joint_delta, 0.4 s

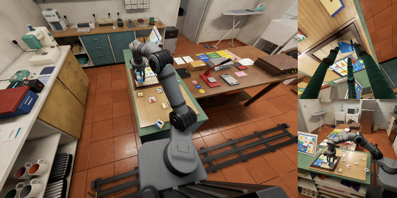R joints 18 -41 40 66 -28 74 -11, 685 110 78, 22 -4 -97, -27 96 -10, 57. Torso joints 700. Base. Head -10 52. Camera 13 156 647, 60 -11 -79, -18 -98 0

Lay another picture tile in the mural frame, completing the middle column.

R355707657214506595222495 B500500500 E500500
